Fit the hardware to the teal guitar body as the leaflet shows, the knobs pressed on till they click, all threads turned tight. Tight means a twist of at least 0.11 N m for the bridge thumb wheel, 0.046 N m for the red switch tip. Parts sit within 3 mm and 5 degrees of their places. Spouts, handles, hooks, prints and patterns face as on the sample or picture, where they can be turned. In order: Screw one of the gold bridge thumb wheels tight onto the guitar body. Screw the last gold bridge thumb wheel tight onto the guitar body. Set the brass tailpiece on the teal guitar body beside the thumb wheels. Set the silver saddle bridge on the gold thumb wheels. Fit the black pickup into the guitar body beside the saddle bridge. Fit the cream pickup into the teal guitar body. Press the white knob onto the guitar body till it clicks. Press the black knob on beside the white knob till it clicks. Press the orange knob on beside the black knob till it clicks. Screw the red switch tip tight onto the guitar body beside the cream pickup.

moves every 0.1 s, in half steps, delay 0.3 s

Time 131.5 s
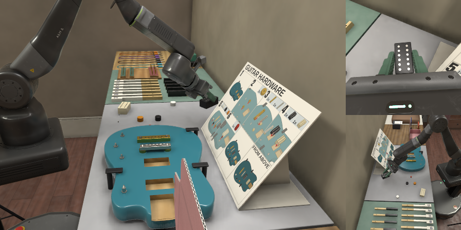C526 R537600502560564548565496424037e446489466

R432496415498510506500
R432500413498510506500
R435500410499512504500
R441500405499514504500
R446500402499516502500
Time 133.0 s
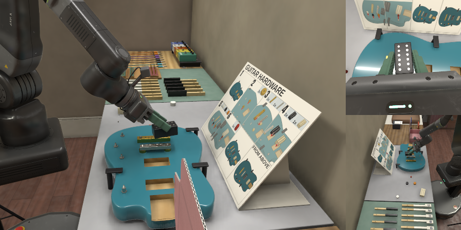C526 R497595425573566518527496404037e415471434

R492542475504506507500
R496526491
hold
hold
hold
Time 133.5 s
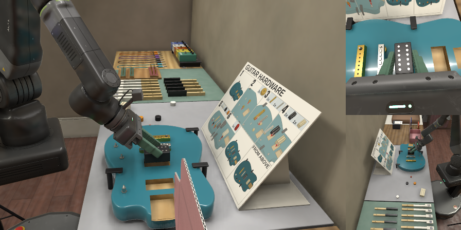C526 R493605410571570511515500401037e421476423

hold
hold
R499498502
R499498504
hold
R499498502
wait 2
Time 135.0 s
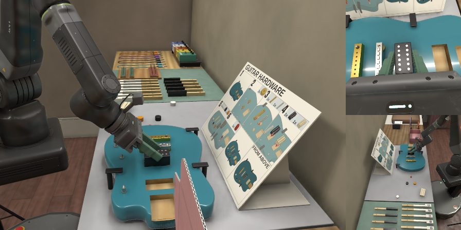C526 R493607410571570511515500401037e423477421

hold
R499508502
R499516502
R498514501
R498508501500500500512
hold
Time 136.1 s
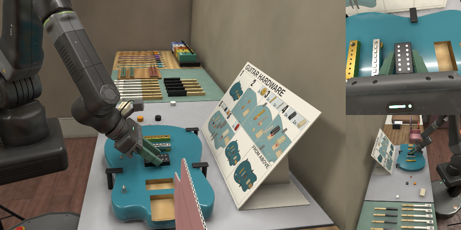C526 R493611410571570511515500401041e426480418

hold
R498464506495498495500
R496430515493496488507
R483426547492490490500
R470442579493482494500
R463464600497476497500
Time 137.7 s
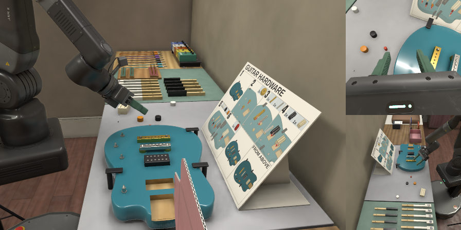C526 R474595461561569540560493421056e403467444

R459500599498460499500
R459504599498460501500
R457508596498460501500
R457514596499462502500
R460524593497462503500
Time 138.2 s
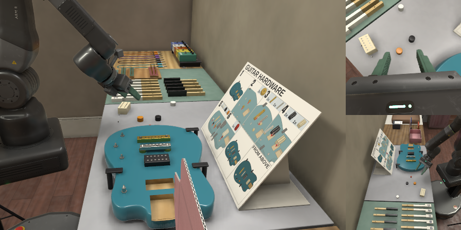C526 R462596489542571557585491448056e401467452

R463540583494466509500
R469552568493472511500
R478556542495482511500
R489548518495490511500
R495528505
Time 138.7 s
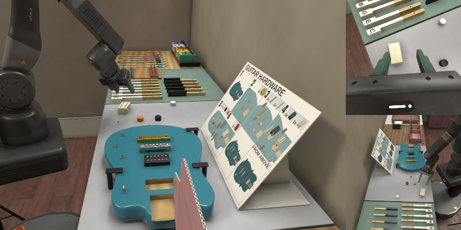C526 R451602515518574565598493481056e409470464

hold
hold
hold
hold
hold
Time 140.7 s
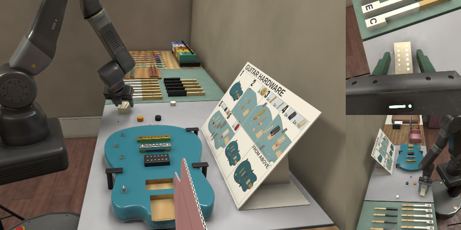C526 R448620522506578563600500490056e429481477

R498500499500500500490
R498500499500500500490
R500500500500500500490
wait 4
R501466498504500493500
R503430495508502488500
R507408481510506484500
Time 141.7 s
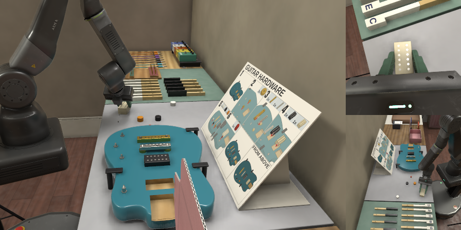C526 R448621522506578563600500490037e430482478

R513406468510510484500
R523418444508518488500
R531438423505526491500
R535462410503532497500
R537482402499534502500
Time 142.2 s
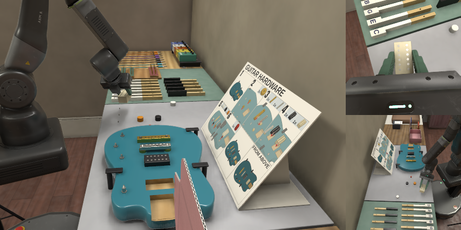C526 R450603519517572567598490486037e413471466

R538496398499536504500
R538500396498536506500
R539502394498536506500
R539502394498536506500
R538502396500536506500
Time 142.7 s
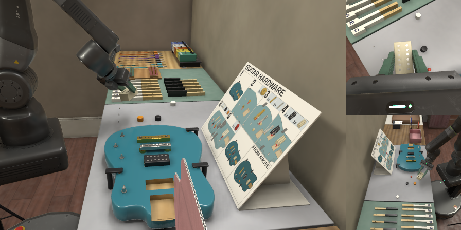C526 R460594494537570561590488458037e399466453

R536502396501536504500
R537502394499536504500
R537502394499534504500
R536502396499532504500
R538502396499530504500
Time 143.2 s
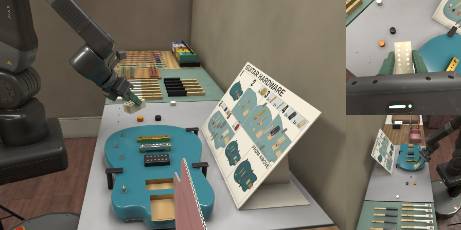C526 R470594466551572547572493431037e399466446

R536502396499528502500
R536502396499528502500
R536502396499526502500
R536502396500524500500
R534502395500524500500
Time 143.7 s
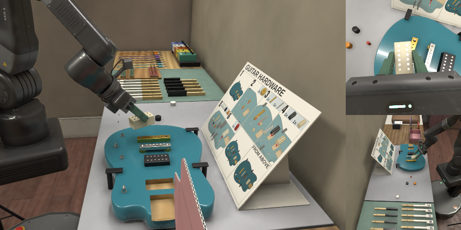C526 R480594438560574531550495414037e404468440

R534504397499524502500
R533510399499522502500
R533516401499520502500
R528526412501516502500
R522534427501512504500
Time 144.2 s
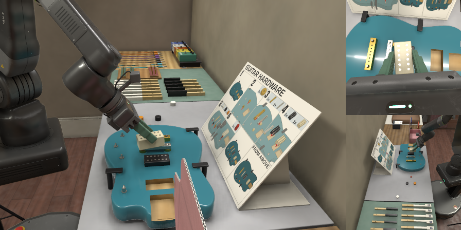C526 R489595410564575517529496404037e411471430

R515540452503508505500
R506540477503506505500
R502524492
hold
R498498501
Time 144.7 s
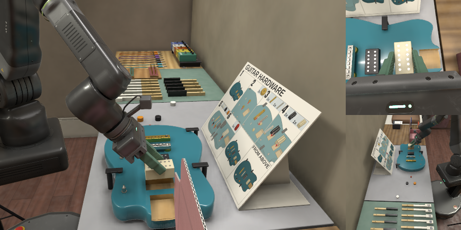C526 R496603388563577510517499401037e422478418

hold
hold
hold
R499498504
hold
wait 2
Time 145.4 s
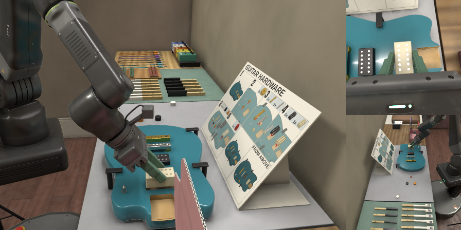C526 R497606387563577509515500401037e425480416

R498504501
R498508501
R498510501
R499510502
R499506502
hold
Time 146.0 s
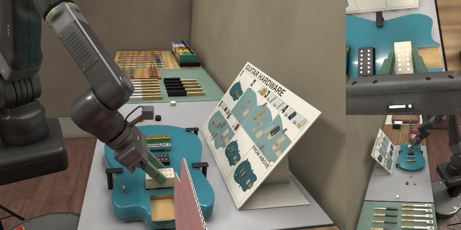C526 R497607387563577509515500401037e425480416

hold
R498508501
R498516501
R498516501
R499508502500500500512
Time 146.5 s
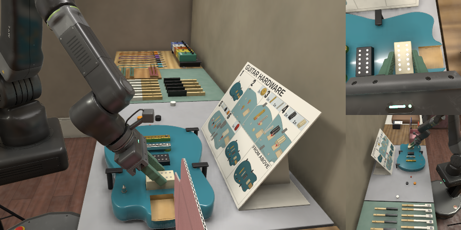C526 R497609387563577509515500401037e426481415

hold
R498500499
hold
hold
R499500502
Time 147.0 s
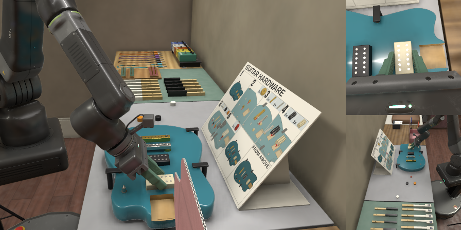C526 R497612387562578510515500401037e428483413

hold
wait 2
R500464506497500495500
R500430515494498490494
R500424548492494490500
R503442580496488493500
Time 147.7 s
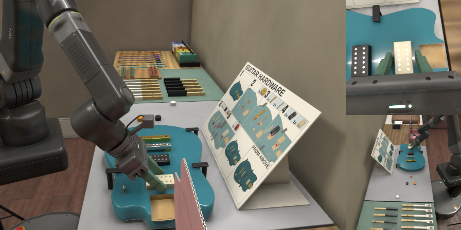C526 R497612387562578510515500401049e428483413

R505464603499486496500
R503482611501484498500
R503492613502482501500
R502498615504480501500
R502500615504480501500
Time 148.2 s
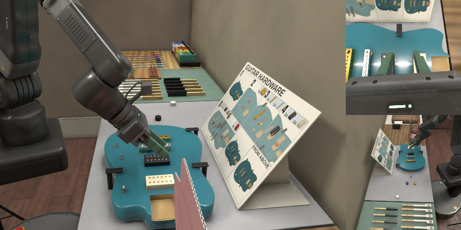C526 R497597402567573511522494403043e418474427

R500498614502478501500
R500498614502478501500
R500498614502478501500
R502498615502478499500
R502498615502478499500
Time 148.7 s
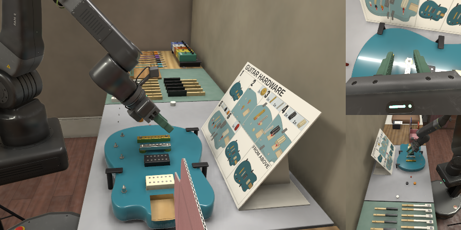C526 R498596433563574524539496408043e416472438

R500498614502478499500
R500498614502478499500
R501498612503480497500
R501498612503480497500
R501498612501480496500
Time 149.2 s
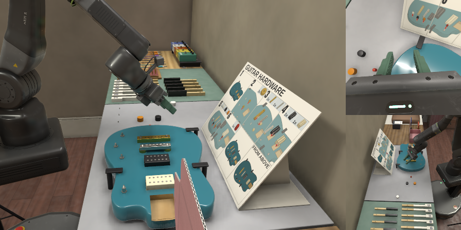C526 R499596464557573537557497418043e418471448

R503498613503480497500
R501498612503480497500
R501498610503482497500
R501502610503484497500
R499510610505484497500
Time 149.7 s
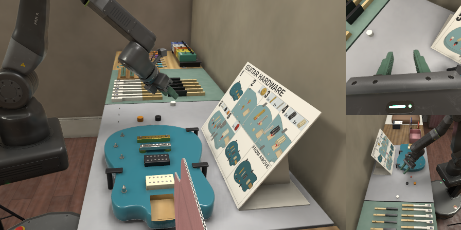C526 R500596495551571549571497430043e421473459

R500522606504486499500
R500536599502488501500
R499554581499490504500
R499564556498494508500
R498562531498498508500
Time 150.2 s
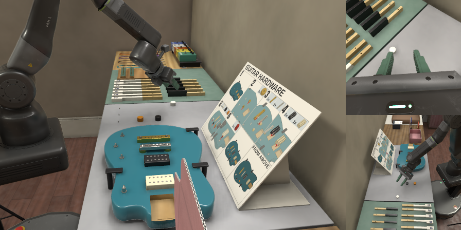C526 R500599525545568558581497441043e427479472

R497550512497498505500
R498528501
R498508499
hold
hold
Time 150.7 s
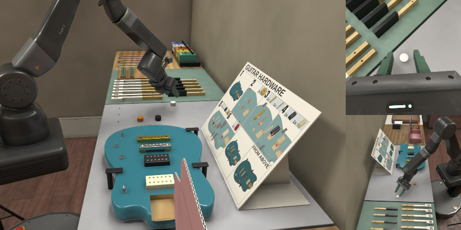C526 R500614539538572558584500446043e437489484

hold
hold
R499498496
hold
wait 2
R504518509
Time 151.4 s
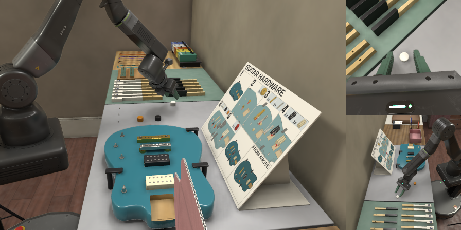C526 R500616539537572558584500446043e438490485

R508538515
R507542512
R501530502500500500460
R499516498500500500460
R499506498500500500460
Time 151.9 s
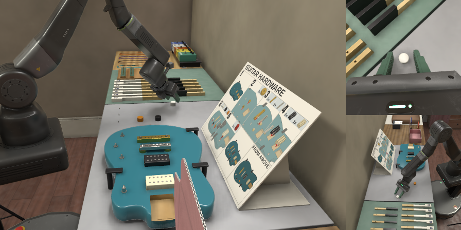C526 R502621541537572558584500446043e441493487

R498500499500500500460
R498500499500500500476
hold
hold
hold
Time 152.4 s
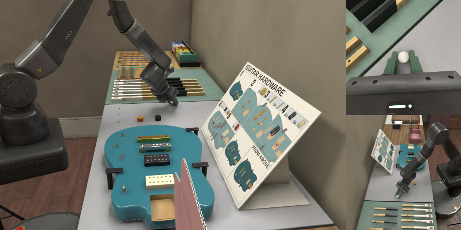C526 R502624541537573558584500446024e444496488

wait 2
R499464498503500495500
R496428493505498491500
R488408474505494489500
R481412455504492486500
R471430432501494490500
R463454415499496496500
R458476404498498499500
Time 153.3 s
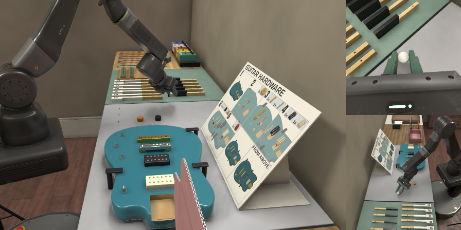C526 R500610538540568561585495448024e437488482

R457492399495500503500
R455500399495502503500
R455502399495504503500
R455502399497506503500
R457500399497508503500
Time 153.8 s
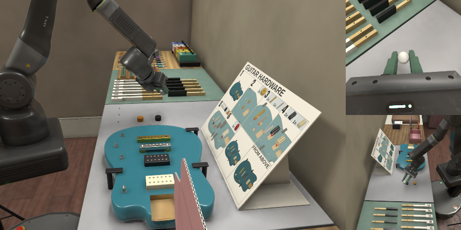C526 R490601513541568561586492450024e426477466

R457500399497512503500
R457502399497514503500
R457502399499514502500
R459502398499516502500
R459502398499520502500
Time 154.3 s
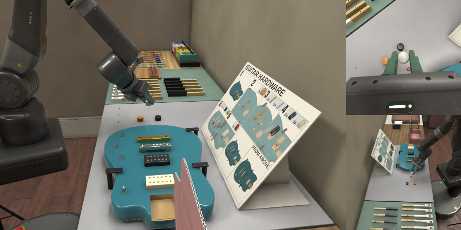C526 R478601486544571556582493444024e418472453

R459504400501524502500
R463510405501524502500
R467516414501522504500
R475520437502518507500
R482524458504514507500
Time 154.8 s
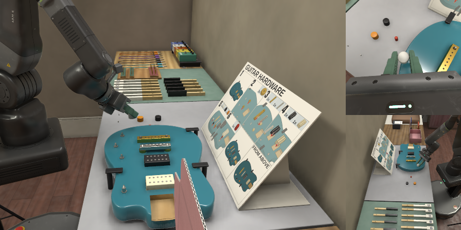C526 R467602458552571548571495430024e411469441

R491516479503508505500
R497506495499504502500
hold
hold
hold
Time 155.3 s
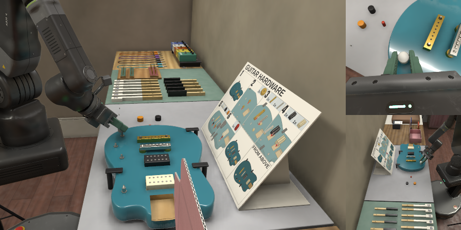C526 R462606446554572543562500421024e413471431

hold
hold
R501500502
hold
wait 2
R498506499
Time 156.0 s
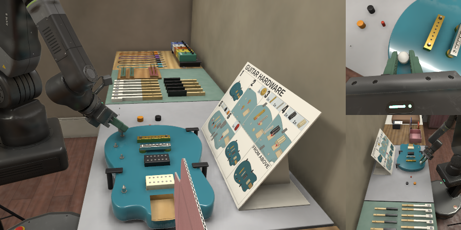C526 R462606446554572542561500421024e413471432

R498510499
R500512500
R500512500
hold
R500502500
hold
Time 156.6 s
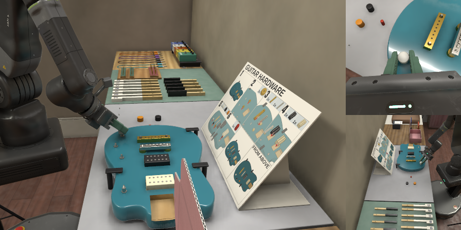C526 R462608446554572542561500421024e416473430

hold
R500506500
R500512500
R500514500
R500512500
R500516500
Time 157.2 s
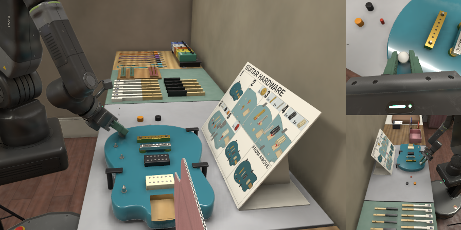C526 R462610446554572542562500421024e418474428

R500522500
hold
hold
hold
R500514500
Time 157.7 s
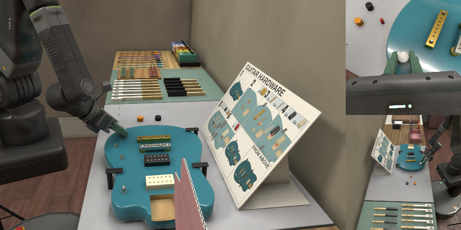C526 R462611446556571544562500421024e421475425

R500508500
R500502500
R500496500
hold
hold
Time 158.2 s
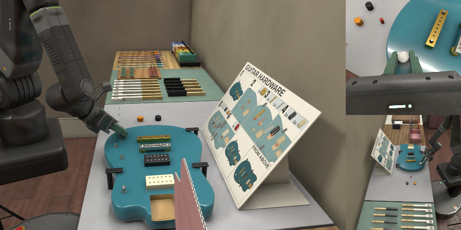C526 R462611446555571543562500421023e421475426

R500498500500500500513
R500500500
hold
hold
hold
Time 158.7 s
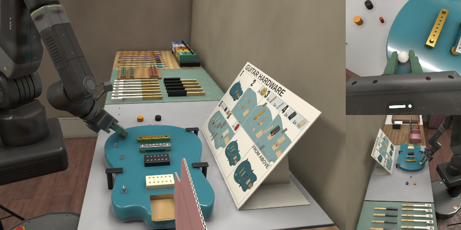C526 R462611446554572543562500421023e420475427

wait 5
R498500501
hold
hold
hold
R503470505496500493500
R508446515492498485507
R517450544492496485500
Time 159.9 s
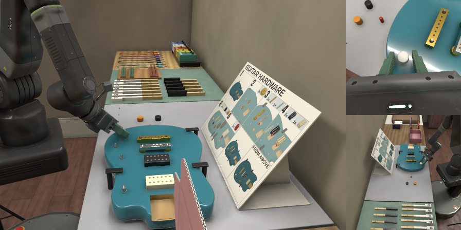C526 R462611446554572543562500421036e420475427

R530468574494494490500
R538482589497494495500
R539492593500494500500
R539498593502494501500
R539500593502496501500
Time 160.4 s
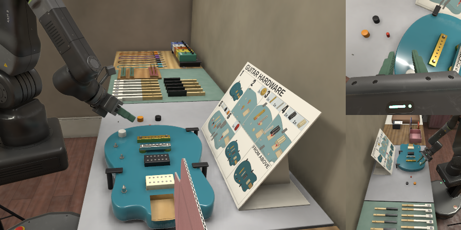C526 R467601457560569540564490424040e409469438

R538504591503500503500
R538508591503502505500
R536516588503504505500
R533528584504506507500
R528540566503508511500
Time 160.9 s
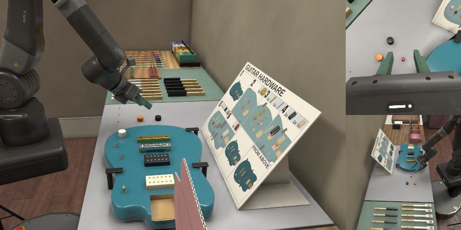C526 R478602482557570543566492425043e414470450

R520548549501508513500
R511548528499508512500
R503540511497504510500
R499522502
hold
